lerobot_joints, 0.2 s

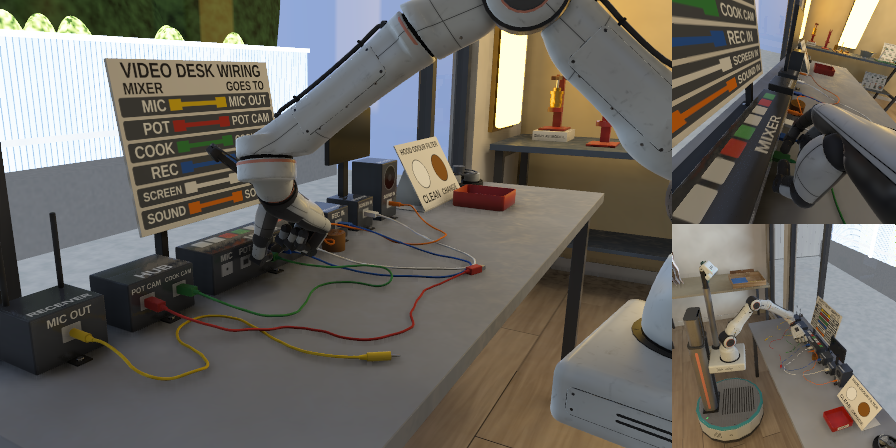R joints -25 39 89 -76 69 131, 748 123 34, 42 0 -91, 11 -99 6, 2, tips 23 49 154, 28 81 158, 9 64 89, -14 61 80, -31 59 72. Torso joints 394. Base. Camera -49 827 372, 65 -72 -25, -74 -67 0
{"j1.pos": -24.9, "j2.pos": 38.6, "j3.pos": 89.2, "j4.pos": -75.5, "j5.pos": 69.3, "j6.pos": 130.9, "grip.pos": 1, "thumb_x.pos": 22.5, "thumb_y.pos": 49.5, "thumb_z.pos": 153.9, "index_x.pos": 28.2, "index_y.pos": 81.2, "index_z.pos": 157.8, "middle_x.pos": 9.1, "middle_y.pos": 63.9, "middle_z.pos": 88.6, "ring_x.pos": -14.0, "ring_y.pos": 61.4, "ring_z.pos": 79.7, "little_x.pos": -31.2, "little_y.pos": 59.2, "little_z.pos": 72.4, "t1.pos": 394.3, "forward.pos": 0.0, "left.pos": 0.0, "turn_left.pos": 0.0}

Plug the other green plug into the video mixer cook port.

{"j1.pos": -25.1, "j2.pos": 38.8, "j3.pos": 89.1, "j4.pos": -75.6, "j5.pos": 69.5, "j6.pos": 130.9, "grip.pos": 3, "thumb_x.pos": 22.5, "thumb_y.pos": 47.4, "thumb_z.pos": 153.9, "index_x.pos": 28.4, "index_y.pos": 81.6, "index_z.pos": 157.3, "middle_x.pos": 9.2, "middle_y.pos": 63.9, "middle_z.pos": 88.5, "ring_x.pos": -14.2, "ring_y.pos": 61.7, "ring_z.pos": 79.5, "little_x.pos": -30.3, "little_y.pos": 58.7, "little_z.pos": 72.9, "t1.pos": 394.3, "forward.pos": 0.0, "left.pos": 0.0, "turn_left.pos": 0.0}
